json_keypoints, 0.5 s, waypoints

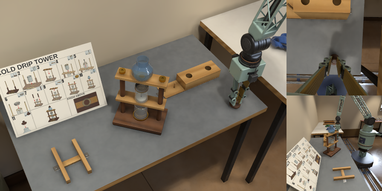R 509 -296 44, 0 0 -100, -57 -82 0, 20. Base. Camera 300 893 1275, 35 -58 -74, -84 -54 3
{"arm": {"points": [508.9, -296.0, 164.4, 520.5, -279.3, 44.4, 497.6, -312.7, 44.4]}, "base": [0.0, 0.0, 0.000]}

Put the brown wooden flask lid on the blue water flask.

{"arm": {"points": [514.1, -291.1, 196.1, 520.0, -282.9, 76.1, 508.5, -299.5, 76.1]}}
